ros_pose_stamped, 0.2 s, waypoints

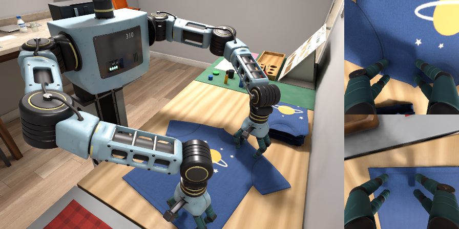R 570 -187 29, 0 0 -100, -100 4 0, 50, tips 19 -33 131, 19 33 131, -19 33 131, -19 -33 131. L 581 163 29, 0 0 -100, -100 4 0, 50, tips 19 33 131, 19 -33 131, -19 -33 131, -19 33 131. Base. Camera 728 -447 584, -52 62 -58, 76 65 0
right_pose: {position: {x: 0.5704, y: -0.1869, z: 0.0293}, orientation: {x: 0.692, y: -0.721, z: -0.001, w: 0.002}}
right_gripper: {position: 0.0496}
right_thumb: {thumb_x: 0.0186, thumb_y: -0.0329, thumb_z: 0.1308}
right_index: {index_x: 0.0186, index_y: 0.0329, index_z: 0.1307}
right_middle: {middle_x: -0.0186, middle_y: 0.0329, middle_z: 0.1307}
right_ring: {ring_x: -0.0186, ring_y: -0.0329, ring_z: 0.1307}
left_pose: {position: {x: 0.5806, y: 0.1631, z: 0.0290}, orientation: {x: 0.692, y: -0.722, z: 0.002, w: 0.001}}
left_gripper: {position: 0.0502}
left_thumb: {thumb_x: 0.0186, thumb_y: 0.0332, thumb_z: 0.1313}
left_index: {index_x: 0.0186, index_y: -0.0331, index_z: 0.1314}
left_middle: {middle_x: -0.0186, middle_y: -0.0331, middle_z: 0.1314}
left_ring: {ring_x: -0.0186, ring_y: 0.0332, ring_z: 0.1314}
base: {forward: 0.0000, left: 0.0000, turn_left: 0.000}

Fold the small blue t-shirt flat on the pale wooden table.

right_pose: {position: {x: 0.5703, y: -0.1868, z: 0.0175}, orientation: {x: 0.692, y: -0.722, z: 0.000, w: 0.002}}
right_gripper: {position: 0.0501}
right_thumb: {thumb_x: 0.0186, thumb_y: -0.0329, thumb_z: 0.1306}
right_index: {index_x: 0.0186, index_y: 0.0333, index_z: 0.1308}
right_middle: {middle_x: -0.0186, middle_y: 0.0333, middle_z: 0.1308}
right_ring: {ring_x: -0.0186, ring_y: -0.0333, ring_z: 0.1308}
left_pose: {position: {x: 0.5813, y: 0.1637, z: 0.0172}, orientation: {x: 0.692, y: -0.722, z: 0.002, w: 0.001}}
left_gripper: {position: 0.0498}
left_thumb: {thumb_x: 0.0186, thumb_y: 0.0332, thumb_z: 0.1309}
left_index: {index_x: 0.0186, index_y: -0.0336, index_z: 0.1310}
left_middle: {middle_x: -0.0186, middle_y: -0.0336, middle_z: 0.1310}
left_ring: {ring_x: -0.0186, ring_y: 0.0336, ring_z: 0.1310}
base: {forward: -0.0001, left: -0.0001, turn_left: 0.000}
